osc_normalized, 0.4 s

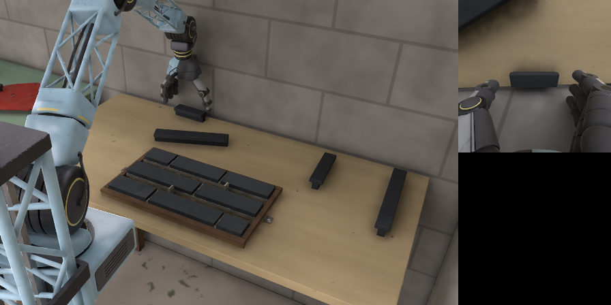R 902 99 79, 14 -1 -99, 19 98 2, 143, tips 0 -84 176, 30 82 178, 0 82 178, -30 82 178. Base. Camera -466 -561 836, 79 29 -54, 36 -93 2

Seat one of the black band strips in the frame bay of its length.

[0.033, -0.003, 0.000, -0.002, -0.002, 0.068, -0.86, 0.000, 0.000, 0.000, 0.000, 0.000, 0.000, 0.000, 0.000, 0.000, 0.000, 0.000, 0.000, 0.000, 0.000, 0.000]
